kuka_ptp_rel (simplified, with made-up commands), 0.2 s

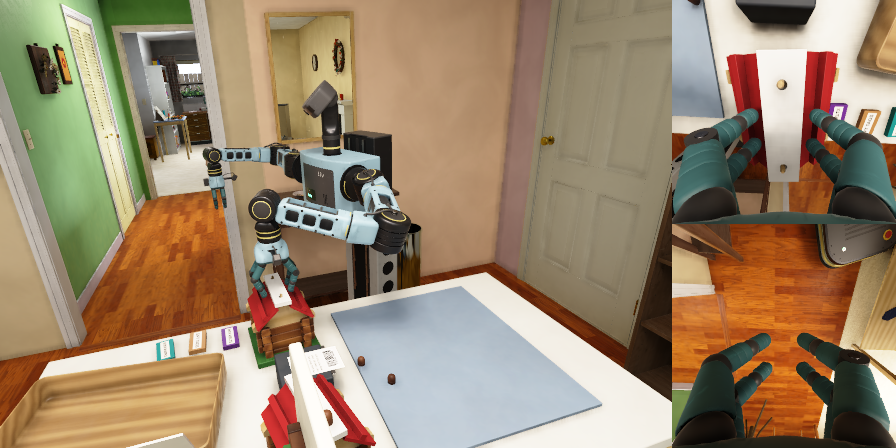R joints 95 109 -87 108 91 -98 -76, 310 -539 160, 0 0 -100, 26 96 0, 26, tips 18 -21 131, 19 21 131, -19 22 131, -19 -21 131. L joints 70 64 -57 106 -94 107 23, 454 312 172, -1 0 -100, 96 -27 -1, 52, tips 19 34 130, 19 -34 131, -19 -34 131, -19 33 131. Torso joints 654. Base. Camera 806 1147 674, -51 -78 -36, -82 56 -5

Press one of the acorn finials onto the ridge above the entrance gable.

L: PTP_REL {A1 0.51, A2 -0.13, A3 0.24, A4 -0.25, A5 0.28, A6 0.63, A7 -0.07}
L: GRIP(52.0)
